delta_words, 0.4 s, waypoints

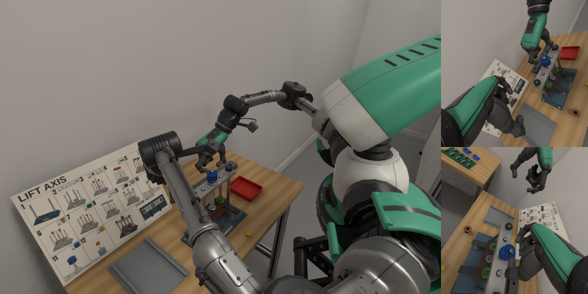R -24 483 660, 0 100 2, -81 1 -59, 22, tips 16 21 107, 17 72 108, 6 45 63, -11 43 56, -22 42 51. L -120 423 490, 1 100 3, 30 3 -95, 34, tips 16 -12 113, 16 -78 110, 6 -43 75, -10 -40 66, -21 -39 59. Base. Camera 1498, 1 51 86, 100 -1 0

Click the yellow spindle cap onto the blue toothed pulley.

R left 16 down 10 away 65 cw 2 open 8t499494500i499507499m500499510r501497507l500498505 L right 97 down 63 away 46 tipaway 2 ccw 21 tipright 3 close 12t500491493i501508498m500500500r500500500l500500500
